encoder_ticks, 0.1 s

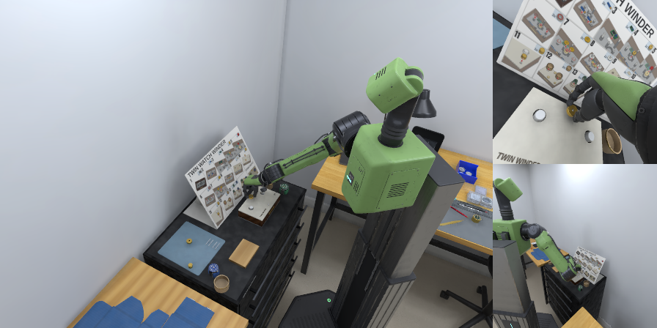R joints -25 41 107 -62 72, 340 -430 948, 1 -2 -100, 67 -74 2, 1, tips 2 35 125, 28 56 125, 7 45 69, -10 42 62. Torso joints 926. Base. Camera 637 688 2147, -18 -73 -66, -97 22 2
1760,2514,3263,1343,2870,1,2,35,125,28,56,125,7,45,69,-10,42,62,926,0,0,2048

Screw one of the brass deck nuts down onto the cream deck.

1760,2515,3262,1343,2870,0,12,42,124,23,48,122,7,45,68,-10,42,61,926,0,0,2048
